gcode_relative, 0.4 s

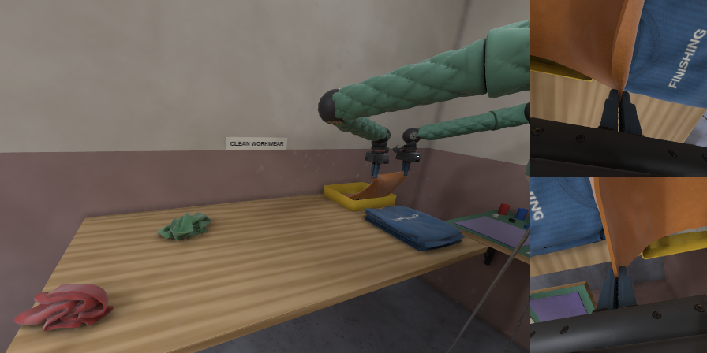R 768 -331 226, -5 0 -100, 100 0 -5, 3. L 763 -89 226, -5 0 -100, -100 0 5, 4. Base. Camera -83 925 531, 87 -40 -28, -40 -91 7

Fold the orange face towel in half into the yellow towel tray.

T1 G91 G1 X-3.1 Y0.3 Z0.5 A0.0 B0.0 C0.0 S0.9
T2 G91 G1 X-3.9 Y0.1 Z0.5 A0.0 B0.0 C0.0 S2.7
